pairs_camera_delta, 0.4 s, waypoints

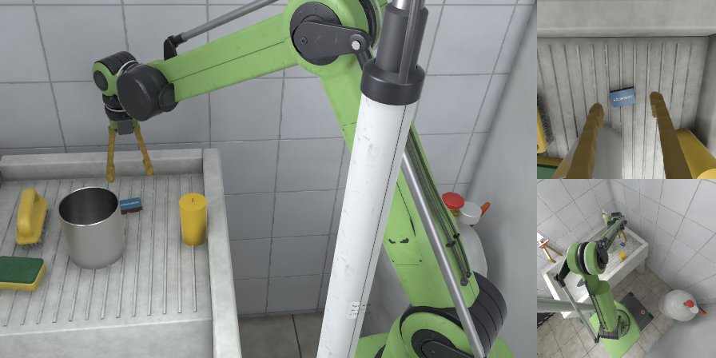R -324 -15 1278, -5 79 61, 94 -16 29, 73. Camera 1714, 5 -78 -62

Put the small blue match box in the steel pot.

position x=-6 y=+57 z=+18 rotation rx=+0.0 ry=-0.4 rz=-0.3
